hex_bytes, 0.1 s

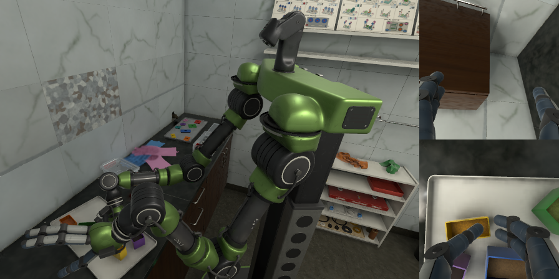R -355 794 608, -22 94 -26, -86 -6 50, 15, tips 0 -17 146, 12 15 147, -12 15 147. L -317 467 307, -93 14 -33, 10 98 14, 126, tips 0 75 145, 12 -74 147, -12 -74 147. Base. Camera 866, 3 46 89, 100 -6 0

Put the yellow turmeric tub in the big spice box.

7E7800841800800800E14800800800800800800800800800800800800800800800000800800800800800800800800800800800800
